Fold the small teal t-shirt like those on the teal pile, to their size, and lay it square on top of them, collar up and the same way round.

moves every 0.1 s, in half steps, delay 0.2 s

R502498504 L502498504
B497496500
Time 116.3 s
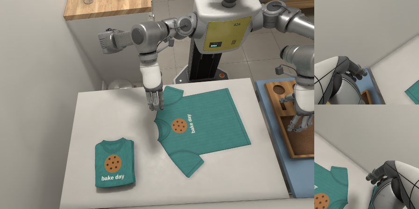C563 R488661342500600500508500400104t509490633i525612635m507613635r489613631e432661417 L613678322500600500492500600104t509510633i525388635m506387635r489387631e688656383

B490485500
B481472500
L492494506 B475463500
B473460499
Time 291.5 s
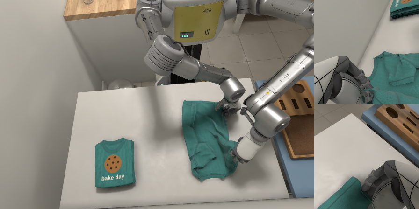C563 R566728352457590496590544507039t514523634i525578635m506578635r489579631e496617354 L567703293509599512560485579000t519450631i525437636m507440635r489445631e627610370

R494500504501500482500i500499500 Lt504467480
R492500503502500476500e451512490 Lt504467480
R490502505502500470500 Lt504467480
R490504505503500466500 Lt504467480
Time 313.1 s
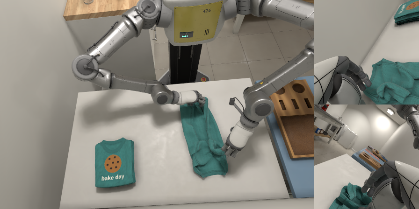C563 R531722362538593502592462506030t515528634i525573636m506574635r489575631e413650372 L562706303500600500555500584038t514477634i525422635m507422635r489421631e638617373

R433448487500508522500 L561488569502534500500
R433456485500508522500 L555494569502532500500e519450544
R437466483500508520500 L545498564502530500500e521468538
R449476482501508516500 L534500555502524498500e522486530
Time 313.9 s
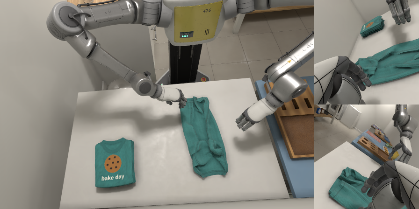C563 R504705354512599499599488495030t515528634i525573636m506574635r489575631e414603384 L583702329499600499586501551038t514477634i525422635m507422635r489421631e657603394

R450486478501508514500e486494519 L525498564502522500500
R455488480503506510500e491496513 L522500556500518500500
R467492483503506508500e498496506 L515500541500512500500
R479494486502504506500e500498502 L510500529502508500500
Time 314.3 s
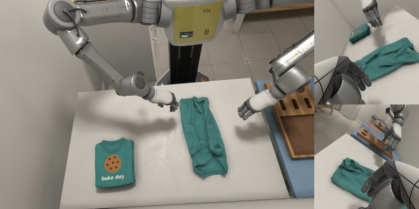C563 R493703349503600499599497490030t515528634i525573636m506574635r489575631e410601389 L588702341500600499593501537038t514477634i525422635m507422635r489421631e665607403

R489496493500502504500 L505500518502506498500
hold
hold
R500498502
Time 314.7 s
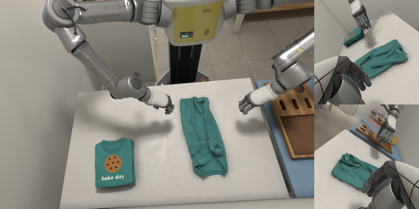C563 R489702347500600500599500487030t515528634i525573636m506574635r489575631e410601390 L590702345500600500594500533038t514477634i525422635m507422635r489421631e668608406

hold
B496500500
B483500500
B468500500
B457500500
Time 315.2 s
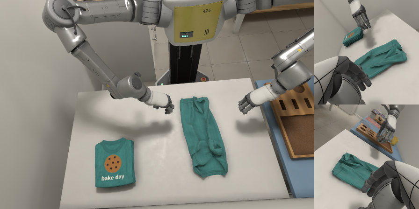C563 R489703348500600500599500487030t515528634i525573636m506574635r489575631e410601393 L590703346500600501594500533038t514477634i525422635m507422635r489421631e667608409

B454500500
B460500500
B473500500
hold
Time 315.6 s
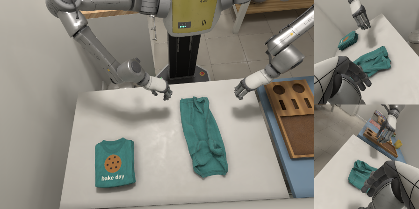C563 R488701370500600499599500487030t515528634i525573636m506574635r489575631e408601412 L588701368500600499594500533038t514477634i525422635m507422635r489421631e666608427

R501506490
hold
hold
hold
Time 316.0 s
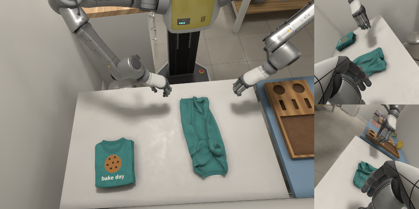C563 R487703369500600500599500487030t515528634i525573636m506574635r489575631e408601414 L588703367500600500594500533038t514477634i525422635m507422635r489421631e665608429

hold
hold
L500502498
hold
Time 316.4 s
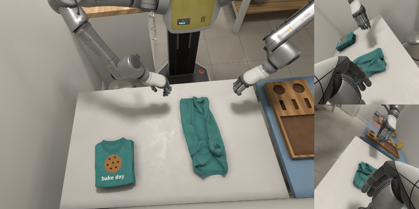C563 R487702371500600499599500487030t515528634i525573636m506574635r489575631e408601414 L588702369500600500594500533038t514477634i525422635m507422635r489421631e666608430

hold
hold
R508496499498502500500
R523496486496508498500
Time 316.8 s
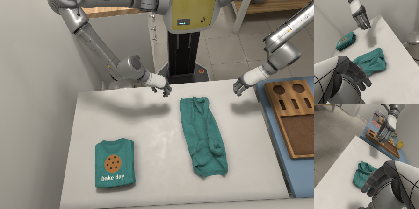C563 R487702371500600500599500487030t515528634i525573636m506574635r489575631e408601414 L588702369500600500594500533038t514477634i525422635m507422635r489421631e666608429

R540496471494514496500
R559496461495522492500
R578494454493528489500
R590494451491534489500
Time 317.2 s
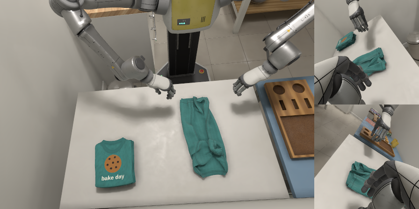C563 R496702364503600497597496477030t515528634i525573636m506574635r489575631e412602409 L588702369500600500594500533038t514477634i525422635m507422635r489421631e666608429

R600496450491540487500
R606500452493546485500e557536434
R608506461497550486500e560548433
R600512474501552486500e568558433
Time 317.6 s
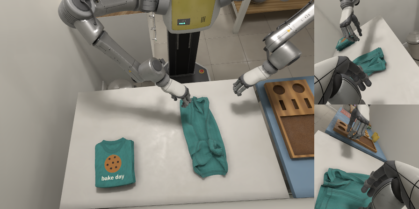C563 R518701353509599490586487450030t515528634i525573636m506574635r489575631e424605396 L588702369500600500594500533038t514477634i525422635m507422635r489421631e666608429

R593518487503554488500e567560437
R582524503505554492500e575570440
R571530518508552497500e573576446
R556530531510548499500e572576456
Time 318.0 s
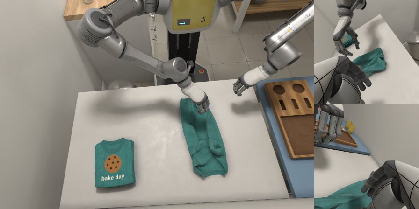C563 R538706349512599490558484420030t515528634i525573636m506574635r489575631e440616383 L588702369500600500594500533038t514477634i525422635m507422635r489421631e666608430

R543530542510544503500e567572463
R532528549509540507500e567566471
R522524550509534509500e560560479
R514518547509526511500e547550484
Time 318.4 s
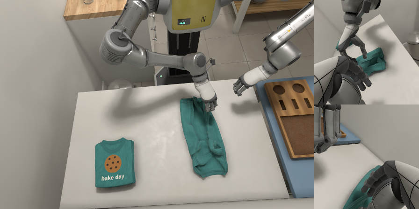C563 R548712356508600495529492405030t515528634i525573636m506574635r489575631e454631375 L588702369500600500594500533038t514477634i525422635m507422635r489421631e666608429

R509512543507520509500e539540489
R505508533505514506500e531534494
R502504520502508504500e520522498
R499500510e512510501
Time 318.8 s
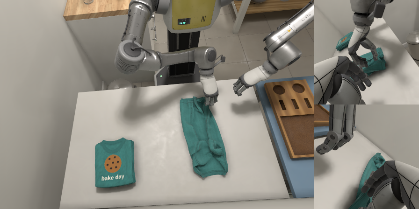C563 R551716365501600500513500401030t515528634i525573636m506574635r489575631e463640372 L588702369500600500594500533038t514477634i525422635m507422635r489421631e666608429

R498498504500502502500e502500498
Re500500498
hold
hold
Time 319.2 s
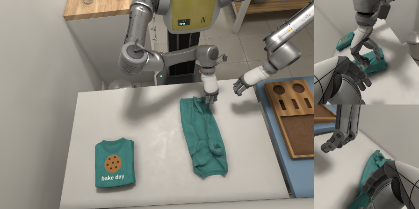C563 R551716366500600500511500401030t515528634i525573636m506574635r489575631e464641372 L588702369500600500594500533038t514477634i525422635m507422635r489421631e666607429

Rt500498500i500502500m500502500r500502500 L498498498500498500500
L497498490500496500500
R498500504 L496498480500494500500
R498502504 L494498471500492500500
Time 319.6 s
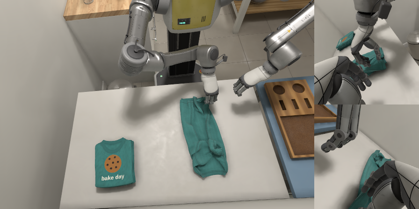C563 R551716366500600500511500401033t515526634i525575636m506575635r489576631e464641372 L588702368500600500594500535038t514477634i525422635m507422635r489421631e665607429

R498504502 L493498459498488500500
R500504502 L490498449498482500500
R500504504 L487498441500480500500
R498504504 L483498434500480500500e455490456
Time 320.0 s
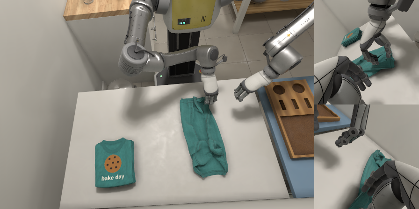C563 R551717366500600500511500401034t514526634i525575636m506576635r489577631e464642372 L587702359500600500590500543038t514477634i525422635m507422635r489421631e661607424

R498504502 L481498432498478500500e448486454
R498504502 L477496432498476498500
R500504502 L475498434498476498500e452500452
R500504502500502498500 L473498432498476500500e462516455
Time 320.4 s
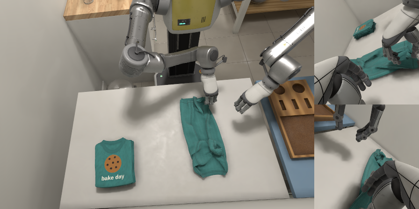C563 R551718367500600500511500401034t514526634i525575636m506576635r489577631e465643372 L583702343500600501582500558038t514477634i525422635m507422635r489421631e651604414

R500504502 L472500429498476500500e460518455
R500506502 L470500429498476500500e462530455
R500506502 L464502423498474500500e460538453
R500504502500502500500 L458508418498472500500e446538447
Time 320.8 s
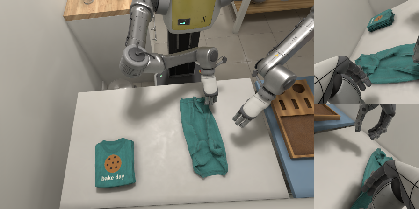C563 R551720367500600500510500401034t514526634i525575636m506576635r489577631e465645372 L577703328500600501570499571038t514477634i525422635m507422635r489421631e643608405

R500504502 L451512416498470500500e430538442
R498506502 L446518417498470500500e424542444
R498506502 L444518421496472500500e420544447
R500506504500502500500 L448522430496472500500
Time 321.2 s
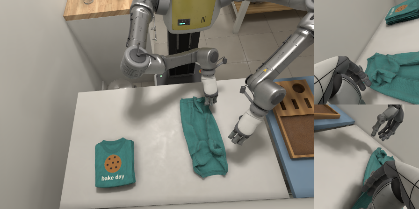C563 R551721367500600500509500400034t514526634i525575636m506576635r489577631e466646372 L567706309500600502553499585038t514477634i525422635m507422635r489421631e629615394

R502504504 L454522444496476500500
R502504502 L463524459498480500500
R500504502 L470524472498484500500
R500502502 L477522482498488500500
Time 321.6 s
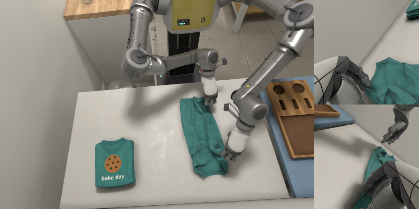C563 R552723367500600500508500400034t514526634i525575636m506576635r489577631e466647372 L557711296500600501537499593038t514477634i525422635m507422635r489421631e614624386

R500502502 L485518491498492500500
L490512495498494500500
hold
hold
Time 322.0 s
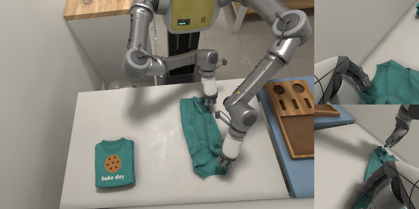C563 R552724367500600500509500400034t514526634i525575636m506576635r489577631e466648372 L554715293500600501531500595038t514477634i525422635m507422635r489421631e610628384

L500500504
hold
hold
hold
